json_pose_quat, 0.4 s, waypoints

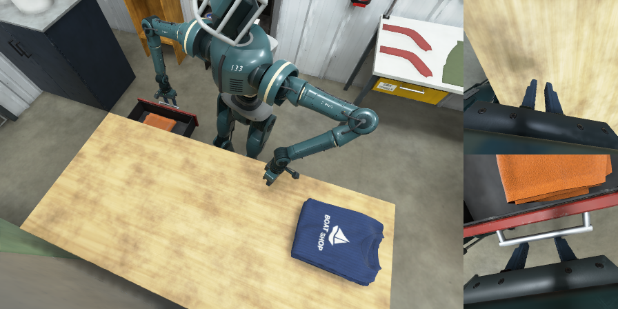R 160 -499 724, 7 9 -99, 35 -94 -6, 50. L 257 378 921, 17 0 -98, 98 0 17, 17. Base. Camera 652 517 1936, -34 -32 -88, -65 76 -3
{"right": {"position": [0.160, -0.499, 0.724], "rotation": [0.040, -0.983, -0.175, -0.041], "gripper": 0.050}, "left": {"position": [0.257, 0.378, 0.921], "rotation": [0.063, 0.706, 0.703, 0.060], "gripper": 0.017}, "base": [0.000, 0.000, 0.000]}

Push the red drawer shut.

{"right": {"position": [0.311, -0.444, 0.719], "rotation": [0.054, -0.970, -0.176, -0.158]}, "left": {"position": [0.258, 0.378, 0.922]}}
